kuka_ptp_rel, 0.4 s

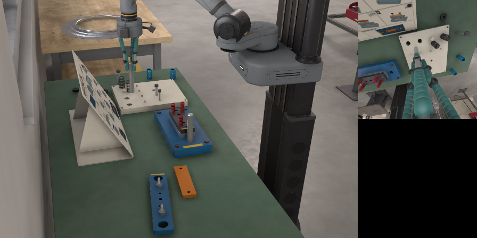R joints -30 70 43 86 -15 59 -92, 527 -191 179, 1 0 -100, 59 -81 0, 19. Torso joints 853. Base. Camera 685 1518 879, -18 -86 -48, -98 20 1

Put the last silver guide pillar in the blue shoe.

PTP_REL {A1 -12.48, A2 11.28, A3 -9.43, A4 18.71, A5 3.52, A6 -10.75, A7 -1.80}
GRIP(12.5)
